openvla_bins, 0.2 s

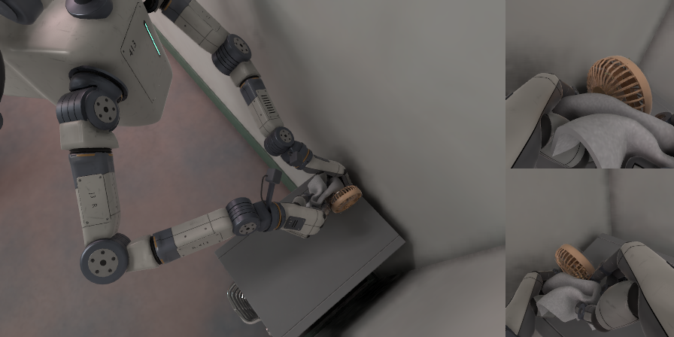R 155 77 789, 42 -29 86, 84 47 -25, 6, tips 15 31 125, 15 61 126, 6 43 74, -10 40 66, -21 39 60. L 222 84 859, 29 91 29, -96 29 2, 22, tips 15 -21 124, 15 -72 126, 6 -45 63, -10 -43 56, -22 -41 51. Camera 855, -7 -39 -92

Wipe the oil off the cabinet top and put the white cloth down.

128 128 128 128 128 128 0 128 130 128 129 125 128 128 128 128 128 128 128 128 128 128 128 128 128 128 128 128 19 128 128 128 128 128 128 128 128 128 128 128 128 128 128 128
